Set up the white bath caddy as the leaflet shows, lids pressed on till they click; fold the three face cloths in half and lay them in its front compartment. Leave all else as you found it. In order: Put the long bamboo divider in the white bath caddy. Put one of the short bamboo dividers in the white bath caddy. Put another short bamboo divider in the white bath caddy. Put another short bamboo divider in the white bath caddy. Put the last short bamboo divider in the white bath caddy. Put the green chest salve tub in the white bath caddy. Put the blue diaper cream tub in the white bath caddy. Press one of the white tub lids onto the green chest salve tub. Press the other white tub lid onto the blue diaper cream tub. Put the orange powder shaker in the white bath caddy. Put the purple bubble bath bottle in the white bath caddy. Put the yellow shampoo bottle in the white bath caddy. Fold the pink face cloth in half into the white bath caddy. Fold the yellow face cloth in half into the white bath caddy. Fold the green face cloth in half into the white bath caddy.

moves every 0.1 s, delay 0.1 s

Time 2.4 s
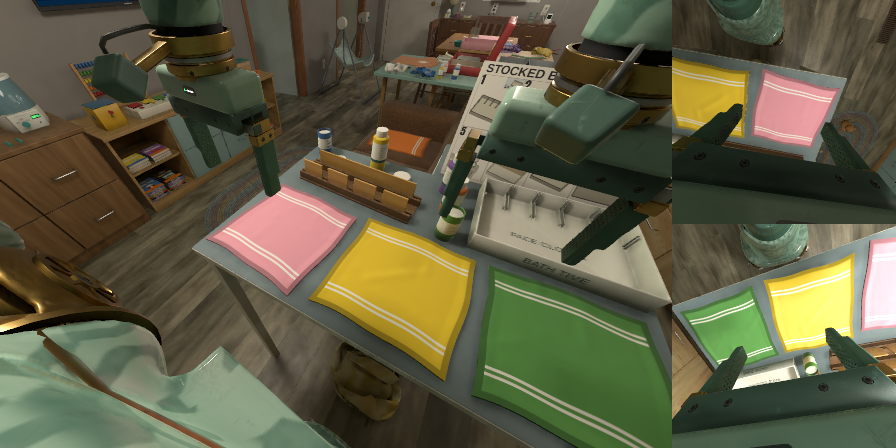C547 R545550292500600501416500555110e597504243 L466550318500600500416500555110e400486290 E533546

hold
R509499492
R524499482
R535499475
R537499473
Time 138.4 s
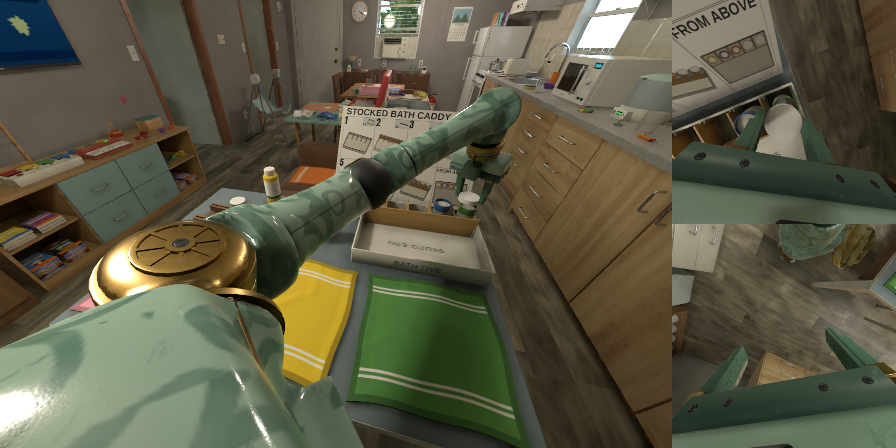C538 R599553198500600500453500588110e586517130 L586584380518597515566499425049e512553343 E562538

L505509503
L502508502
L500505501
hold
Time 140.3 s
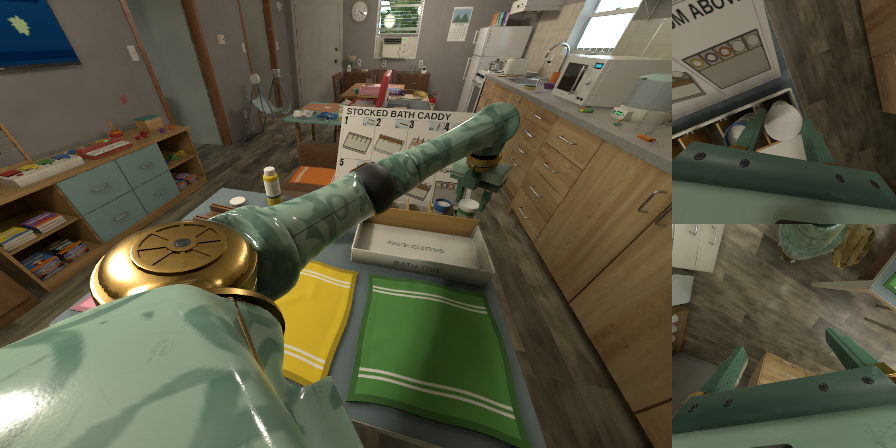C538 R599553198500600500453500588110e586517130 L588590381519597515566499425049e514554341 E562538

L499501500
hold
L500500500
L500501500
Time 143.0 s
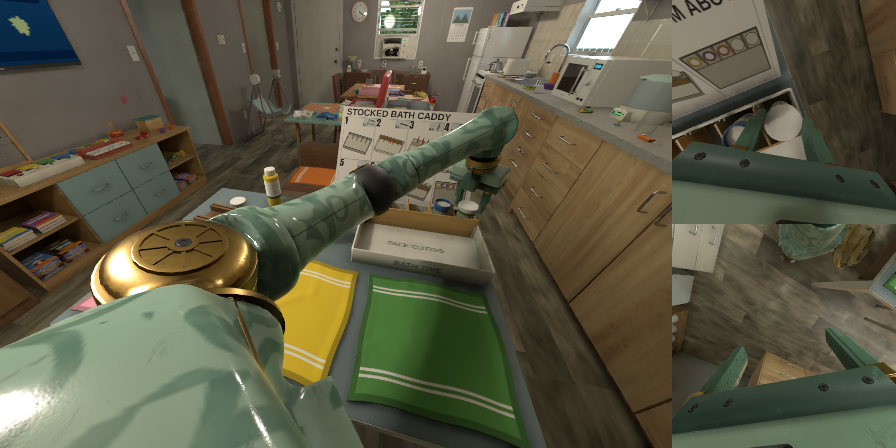C538 R599553198500600501453500588110e586517131 L588591381519597516566499425049e514555342 E562538

hold
L500509500
L500510500
hold
L500511500
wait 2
L499509500
L499506500
L500504500
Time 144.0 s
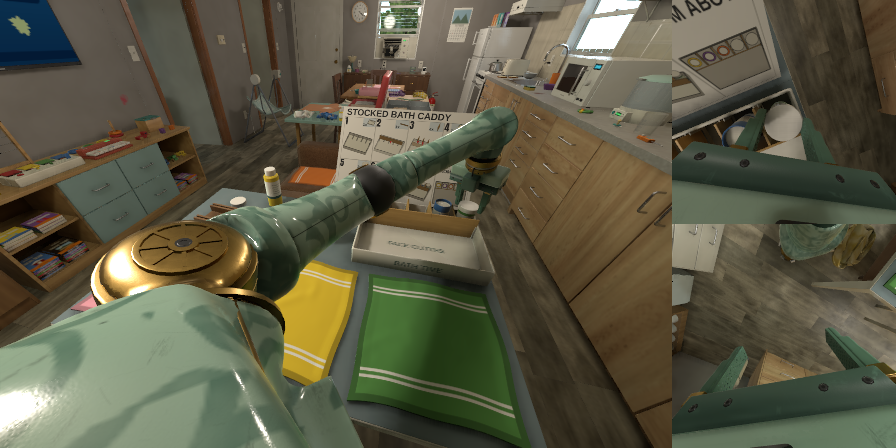C538 R599553198500600501453500588110e586517131 L588591381520597516566499425049e514555342 E562538

L500501500
L499499500
L499497500
L499496500
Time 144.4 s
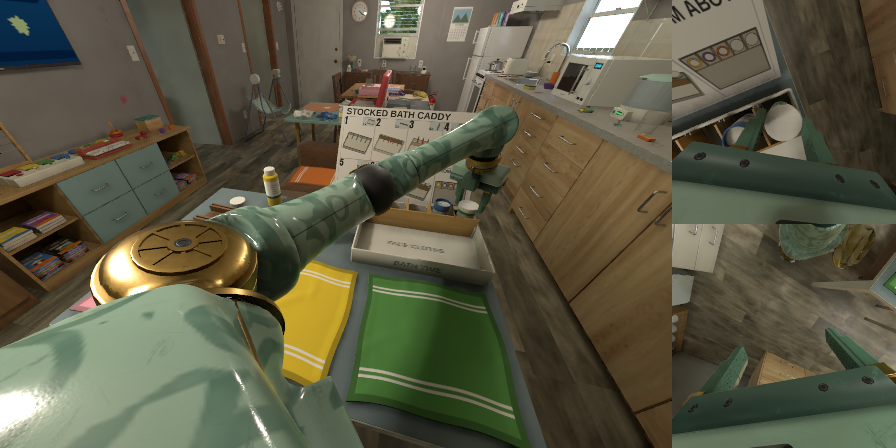C538 R599553198500600500453500588110e586517130 L587591381519597515566499425049e514555341 E562538

L500497499
hold
hold
hold
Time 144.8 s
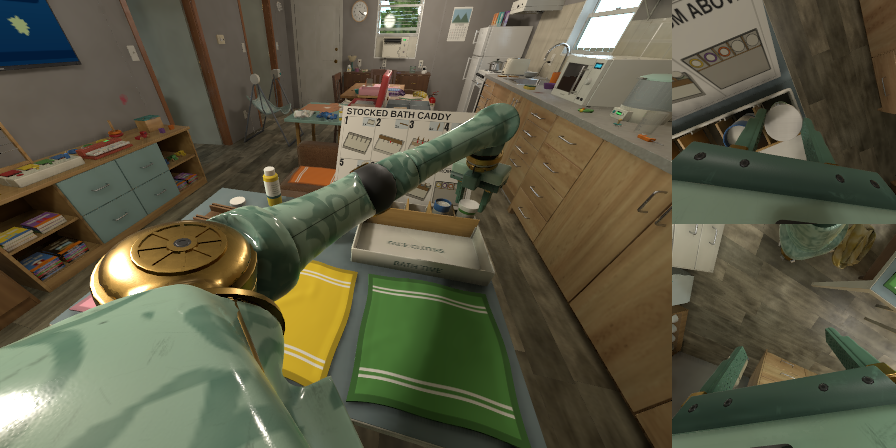C538 R599553198500600500453500588110e586517130 L588590381519597515566499425049e514554341 E562538

L499500500
L499501500
hold
L500501500
hold
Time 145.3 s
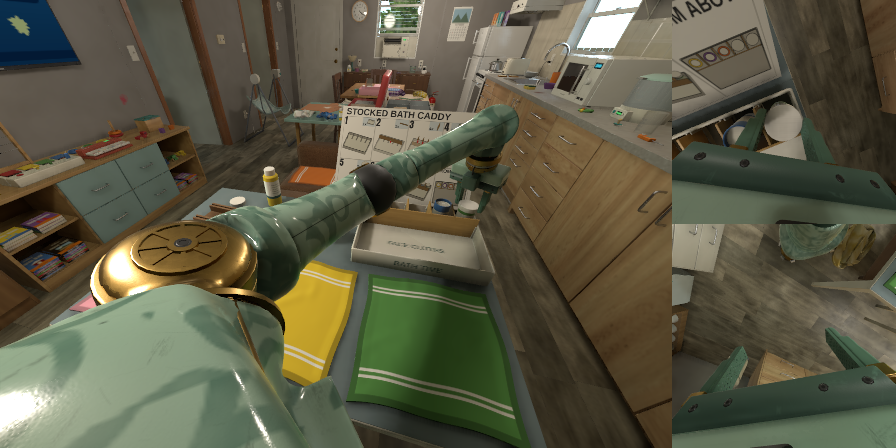C538 R599553198500600500453500588110e586517130 L588591381519597515566499425049e514555341 E562538

hold
L499500499500500500510
L499500499500500500508
hold
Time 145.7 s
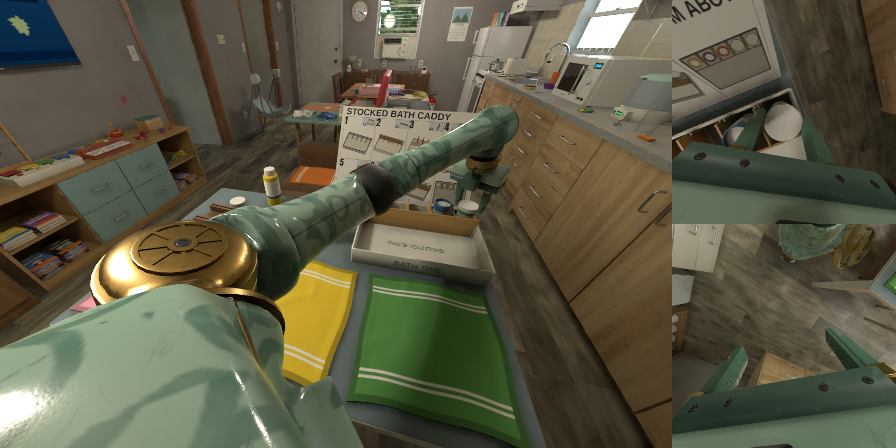C538 R599553198500600500453500588110e586517130 L588591381519597515566499425059e514555341 E562538

L500499500
hold
hold
hold
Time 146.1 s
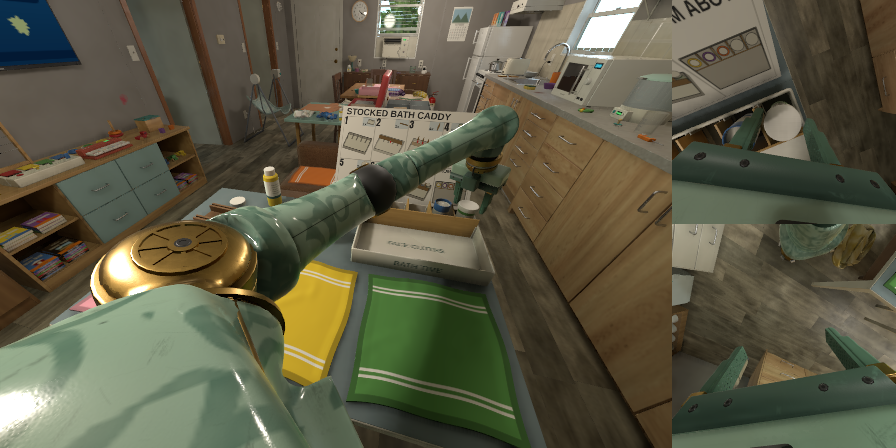C538 R599553198500600500453500588110e586517130 L588591381519597515566499425057e514555341 E562538

L499491500
L498482499500499500503
L493473497501498500500
L488468496501497499500
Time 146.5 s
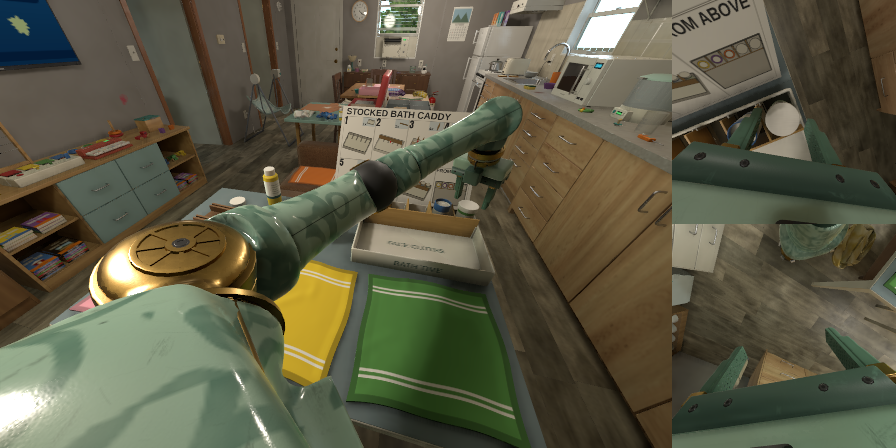C538 R599553198500600500453500588110e586517130 L586584380519597516567500426060e513552342 E562538

L481471494502496499500
L475477492502496499500
L471485492501495499500
L468491494501495499500
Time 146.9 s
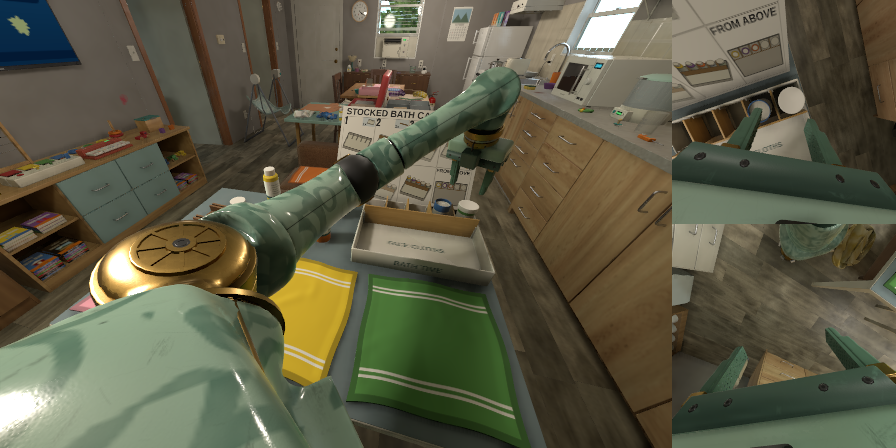C538 R599553198500600501453500588110e586517130 L577573377520596521572500430060e504553348 E562538

L466495495501496500500
L463496496500496500503
L461496497500495500500
L460496498500495500500
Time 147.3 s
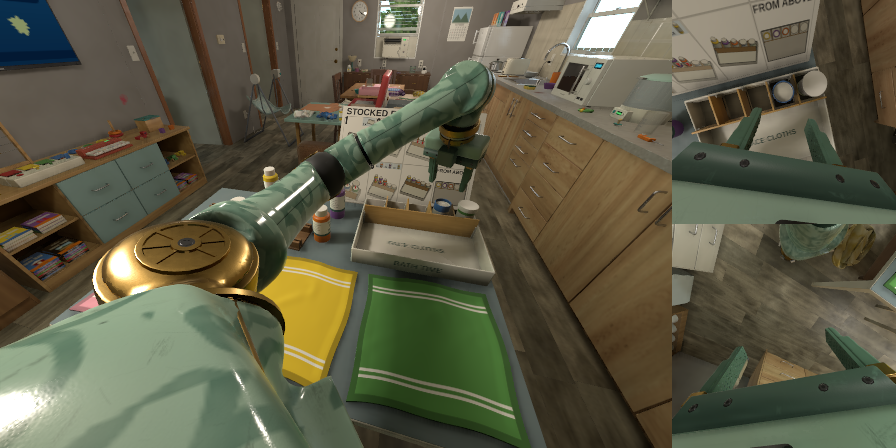C538 R599553198500600501453500588110e586517130 L564571376520595524576500435063e492554353 E562538

L459498499500496500500
L458498500500496500500
L458498501500495500500
L458498501500495500500
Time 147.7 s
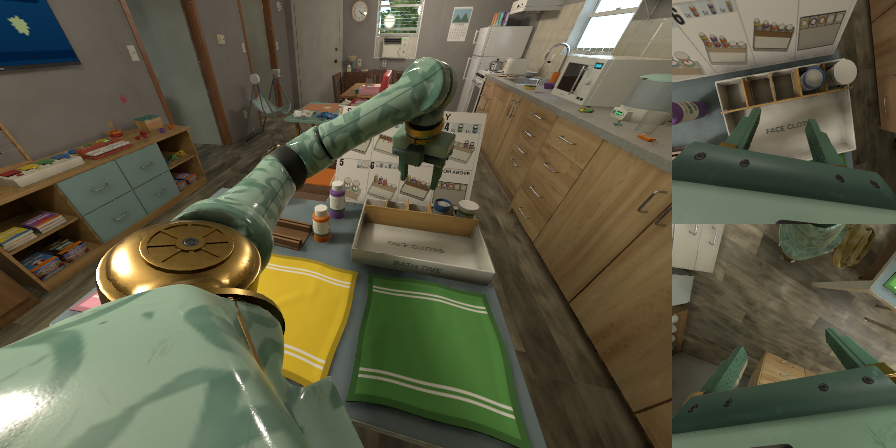C538 R599553198500600501453500588110e586517130 L546570376520594527580500440063e473552356 E562538

L459499502500495499500
L460499504500495500500
L460499505500493500500
L461499505500492500500
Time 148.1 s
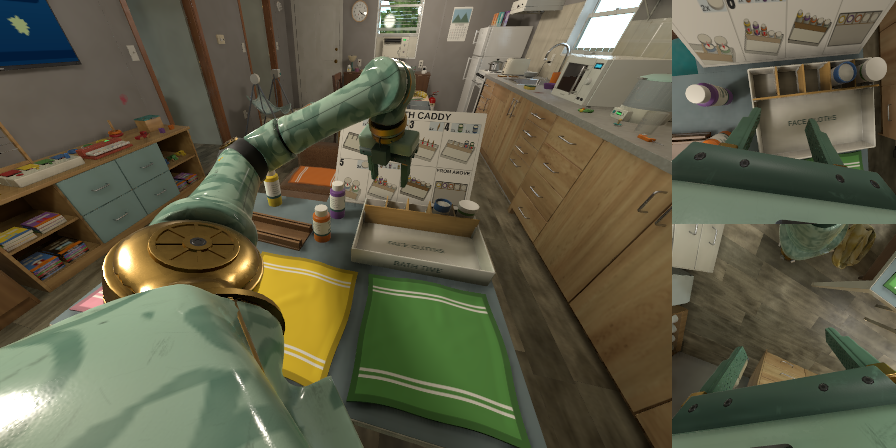C538 R599553198500600501453500588110e586517130 L526569377518594530585500448063e450547355 E562538

L462499505500492501500
L462499505500492501500
L462499505500492500500
L462499506500492500500
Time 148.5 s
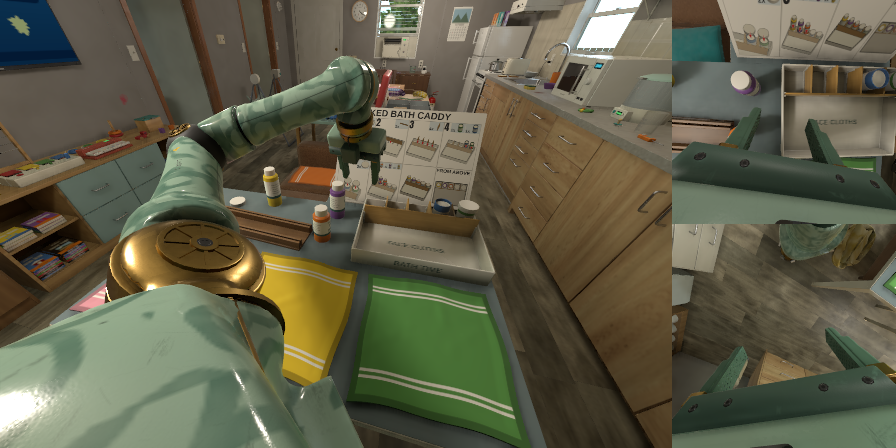C538 R599553198500600501453500588110e586517130 L510569380514593532591500459063e434538349 E562538

L461499507500492500500
L462499507500492500500
L463499507500492500500
L462499508500492500500
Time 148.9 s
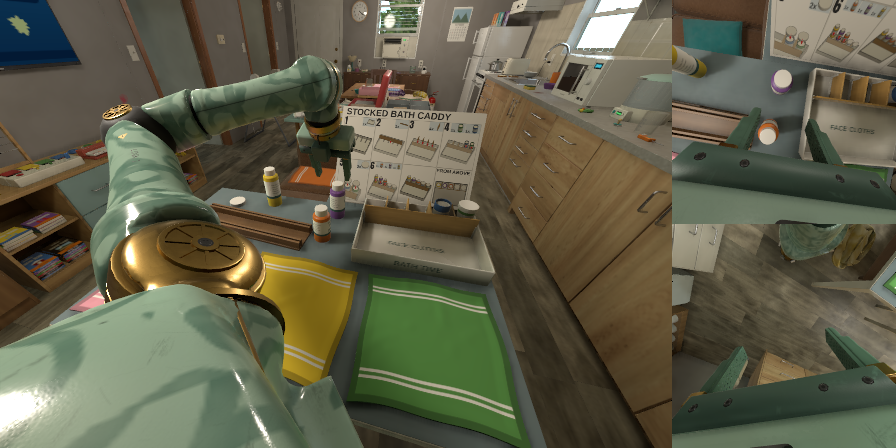C538 R599553198500600501453500588110e586517130 L493568383511593534596500471063e420530339 E562538

L462499509500492500500e479494480
L463499509500492500500
L463500510499491500500
L463500510499491500500
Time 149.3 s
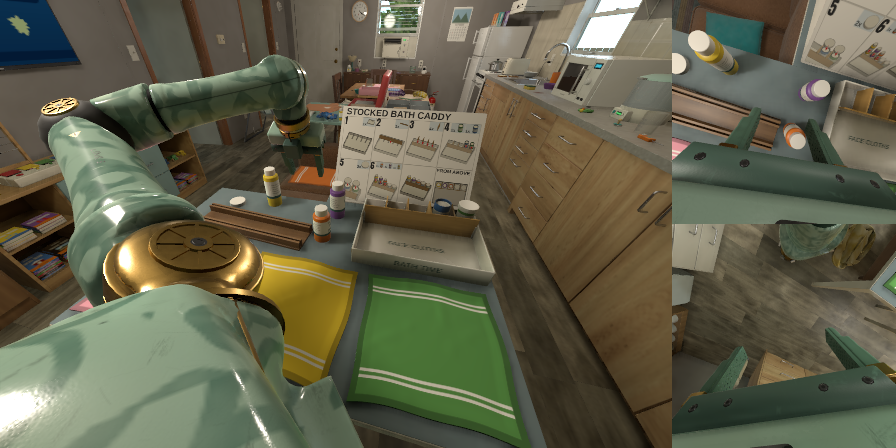C538 R599553198500600501453500588110e586517130 L476568387507593535599499483063e412528330 E562538

L462500510499491501500
L462501511498491501500
L462502511498491500500
L462502511499492500500e490504488
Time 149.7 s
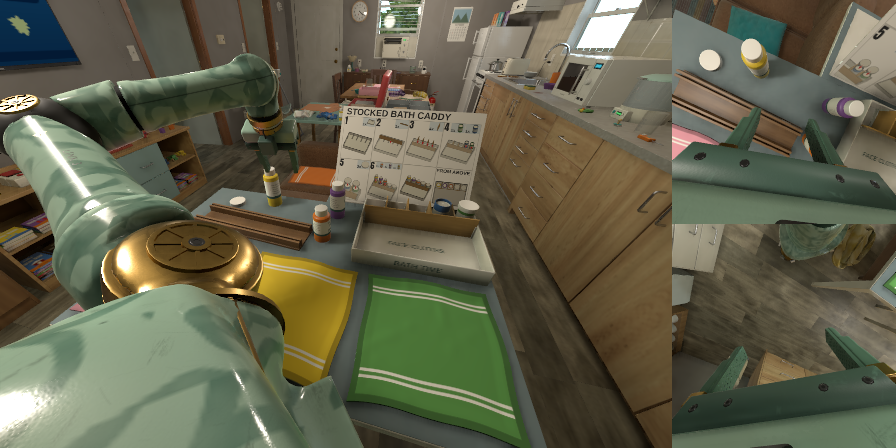C538 R599553198500600501453500588110e586517130 L462569391502594533600500495063e408526325 E562538

L462502511499492500500
L463502511498491500500
L464503510498491501500
L464504510499491501500
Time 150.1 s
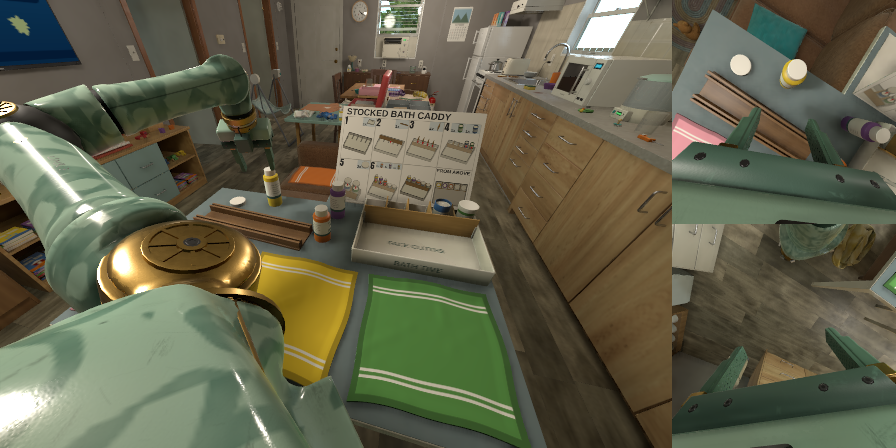C538 R599553198500600501453500588110e586517130 L445570396498595531600499508063e404527321 E562538

L465504510499491500500
L468505511499492500500
L470508515498492500500
L471512520498493500500e506509512
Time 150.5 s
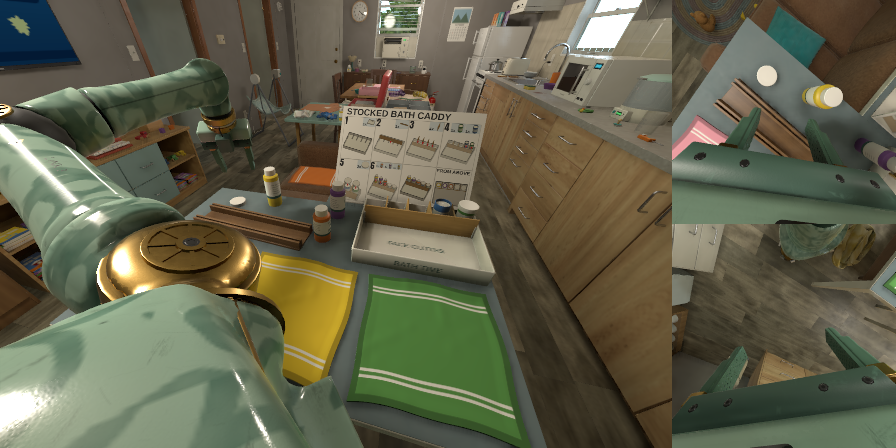C538 R599553198500600501453500588110e586517130 L429573402494596528597499522063e404528320 E562538

L474517525498493500500e509513517
L478521526498493500500
L484524521499495500500
L489526515499496500503
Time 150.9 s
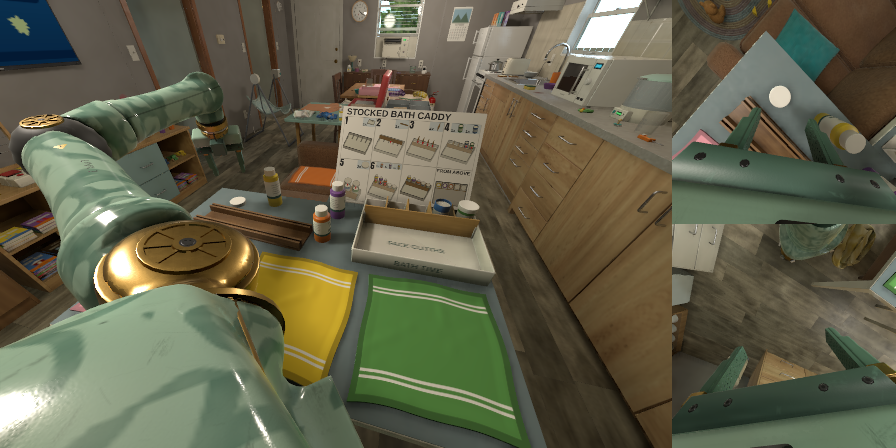C538 R599553198500600501453500588110e586517130 L419581411493597524595500531063e408532326 E562538

L493530510500497500500
L495533506
L498530503
L499522501
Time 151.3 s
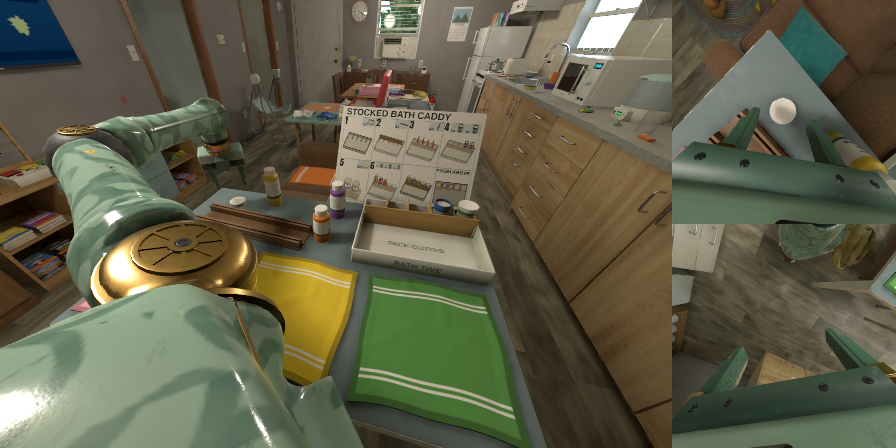C538 R599553198500600501453500588110e586517130 L416596415492597523594500534066e410537331 E562538

L500511500
hold
hold
hold
L500505500
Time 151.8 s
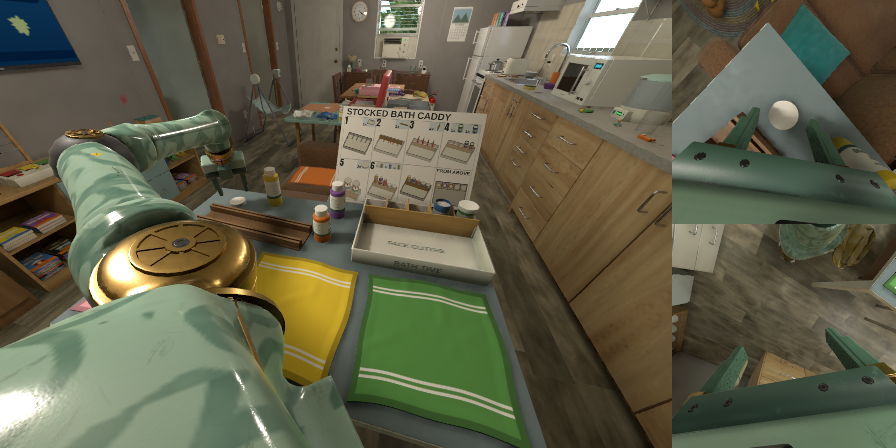C538 R599553198500600501453500588110e586517130 L416599415492597523594500534066e410538331 E562538

L500511501500500500497
L501513502
L501513501500501500497
L500512500
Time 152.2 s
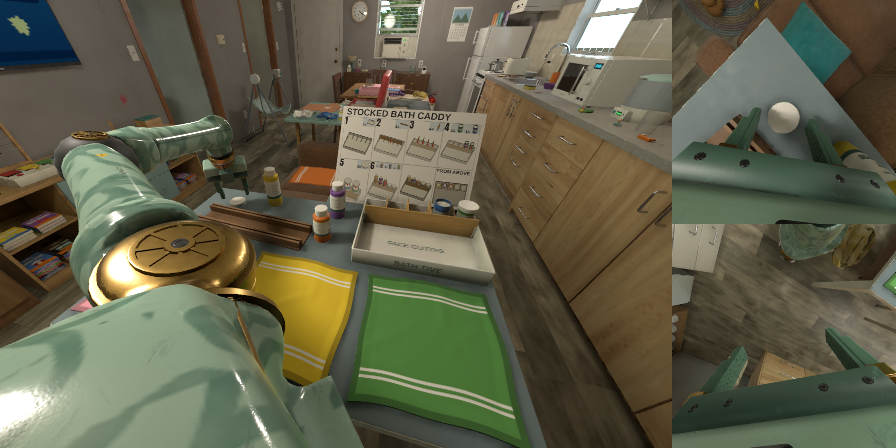C538 R599553198500600500453500588110e586517130 L417603416492597523594500534060e411539332 E562538

L499511499500500500500
L500507499
L500502500
hold
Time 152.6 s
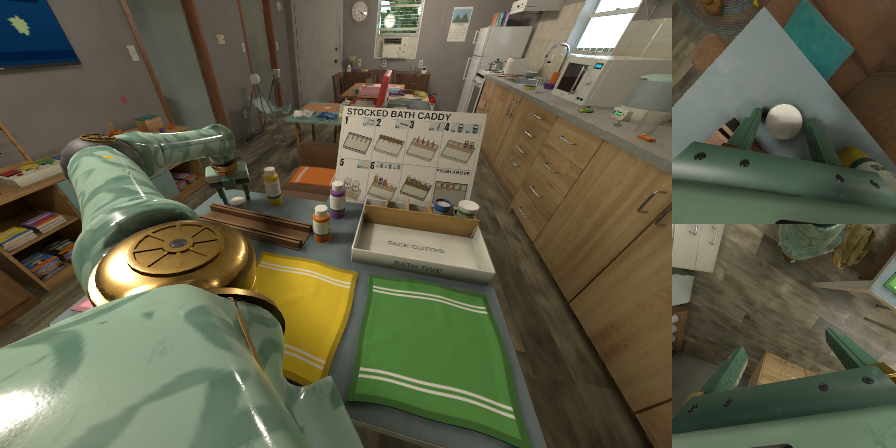C538 R599553198500600500453500588110e586517130 L416608416492597523594500533060e412540332 E562538

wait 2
L500500500
L500501500
L500502499
hold
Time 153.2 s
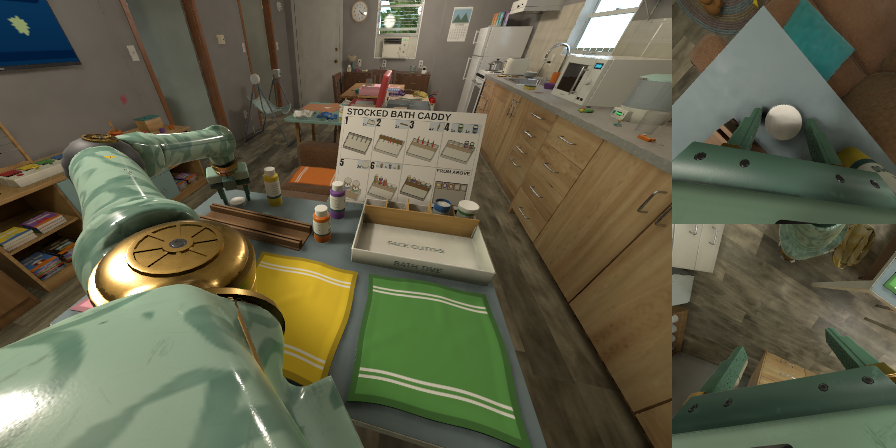C538 R599553198500600500453500588110e586517130 L416608416492597523594500533060e412540333 E562538

L500501500
L500501500
hold
hold
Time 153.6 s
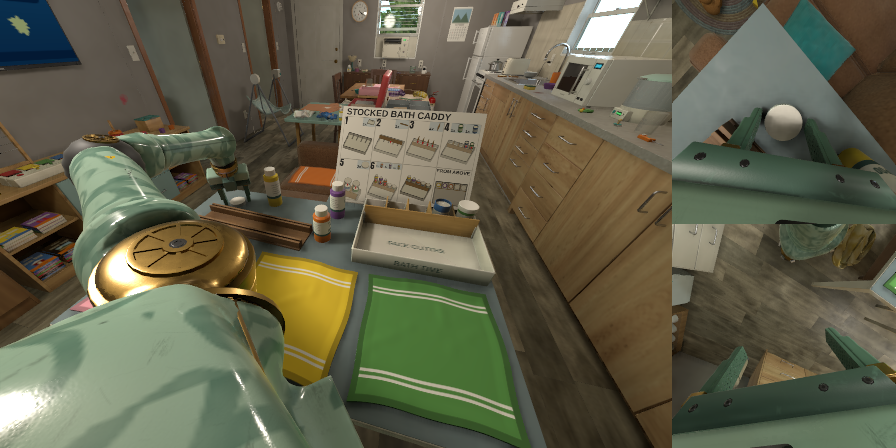C538 R599553198500600500453500588110e586517130 L417609416492597523594500533060e412540333 E562538

hold
L500500500500500500478
hold
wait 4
L499491499
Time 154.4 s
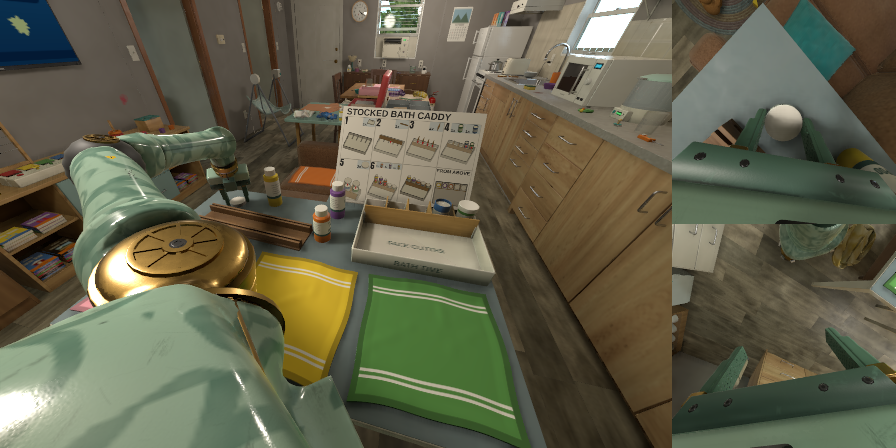C538 R599553198500600500453500588110e586517130 L417609416492597523594500533049e412540333 E562538

L499482499
L500474499
L501468497500501500500e495496493
L503464493501503500500
